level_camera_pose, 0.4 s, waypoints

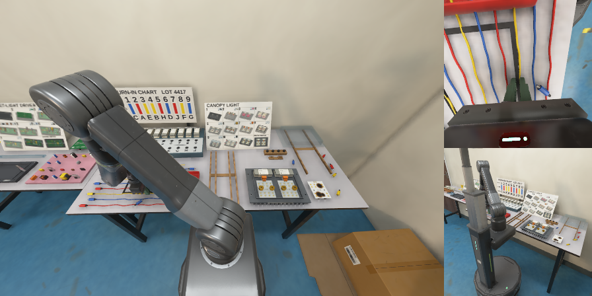R -381 696 381, 0 100 0, 2 0 -100, 7. Base. Head 0 45. Camera 709, 0 71 71, 100 0 0
R405674345500600500502500400007 B500500500 E500500

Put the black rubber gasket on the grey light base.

R411654348500600500502500400000
